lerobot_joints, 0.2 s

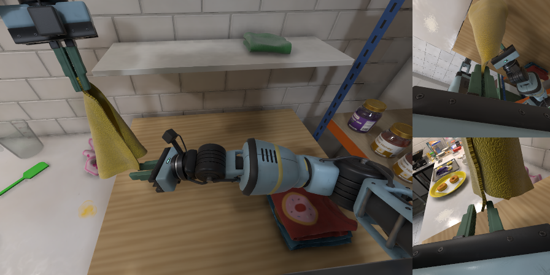R joints 79 21 -82 103 -125 23 15, 448 146 989, 22 92 -34, 96 -27 -11, 21. L joints 138 30 -104 72 131 -109 64, 486 194 1226, -30 -10 -95, 33 -95 0, 3. Torso joints 471. Base. Head -6 45. Camera 152 -8 1393, 71 -7 -70, -10 -99 0
{"right_j1.pos": 78.8, "right_j2.pos": 20.9, "right_j3.pos": -82.2, "right_j4.pos": 103.3, "right_j5.pos": -125.2, "right_j6.pos": 22.9, "right_j7.pos": 15.1, "right_grip.pos": 19, "left_j1.pos": 138.5, "left_j2.pos": 29.8, "left_j3.pos": -103.9, "left_j4.pos": 72.0, "left_j5.pos": 131.1, "left_j6.pos": -108.8, "left_j7.pos": 64.4, "left_grip.pos": 2, "t1.pos": 470.7, "forward.pos": 0.0, "left.pos": 0.0, "turn_left.pos": 0.0, "pan.pos": -5.8, "tilt.pos": 44.6}

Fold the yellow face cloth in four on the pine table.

{"right_j1.pos": 78.8, "right_j2.pos": 20.9, "right_j3.pos": -82.2, "right_j4.pos": 103.3, "right_j5.pos": -125.2, "right_j6.pos": 22.9, "right_j7.pos": 15.1, "right_grip.pos": 19, "left_j1.pos": 138.5, "left_j2.pos": 29.7, "left_j3.pos": -103.9, "left_j4.pos": 71.9, "left_j5.pos": 131.0, "left_j6.pos": -108.8, "left_j7.pos": 64.3, "left_grip.pos": 0, "t1.pos": 470.7, "forward.pos": 0.1, "left.pos": 0.0, "turn_left.pos": 0.0, "pan.pos": -5.8, "tilt.pos": 44.6}
